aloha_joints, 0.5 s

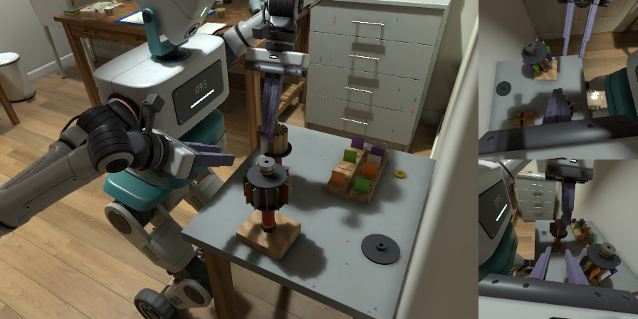R joints 145 97 -117 137 -44 62 -31, 306 -158 184, 21 81 -54, 97 -25 0, 36. L joints 126 27 -91 106 -53 71 -5, 354 -39 199, 4 -42 -91, -100 -8 0, 0. Torso joints 199. Base. Camera 686 -653 652, -44 65 -61, 86 51 -7
[2.200, 0.463, -1.583, 1.848, -0.923, 1.232, -0.079, 0.00, 2.527, 1.686, -2.037, 2.398, -0.772, 1.090, -0.548, 0.28, 0.199, 0.000, 0.000, 0.000]

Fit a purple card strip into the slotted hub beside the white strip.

[2.134, 0.485, -1.621, 1.929, -0.993, 1.160, -0.092, 0.00, 2.528, 1.686, -2.036, 2.397, -0.771, 1.091, -0.547, 0.28, 0.199, 0.000, 0.000, 0.000]
